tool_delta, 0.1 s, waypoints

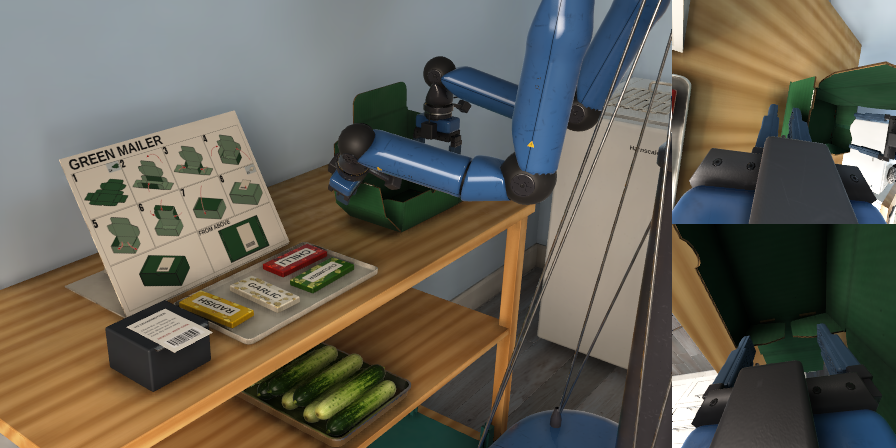R 238 649 1877, 1 100 0, -76 1 65, 87. L 23 631 1647, -8 71 70, 54 -56 63, 18. Base. Camera 731, 0 39 92, 100 0 0

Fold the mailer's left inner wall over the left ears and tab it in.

R500500511499501500501 L493532516503502502530 B500500500
